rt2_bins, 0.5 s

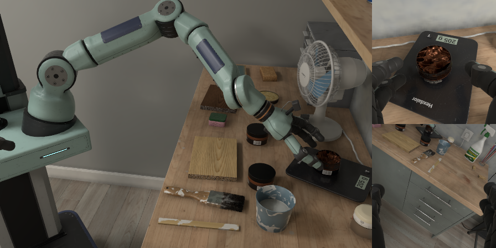R 474 -35 235, 42 78 -46, 90 -31 30, 152, tips 0 -92 177, 15 90 178, -15 90 178. L 715 727 77, 62 53 -57, 65 -76 -1, 97, tips 0 61 177, 15 -59 178, -15 -59 178. Camera 1181 -50 670, -70 49 -52, 57 82 0

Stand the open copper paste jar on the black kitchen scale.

0 128 128 128 128 128 128 0 128 128 128 128 128 128 128 128 128 93 98 179 127 128 128 88 128 128 128 128 128 128 128 128 128
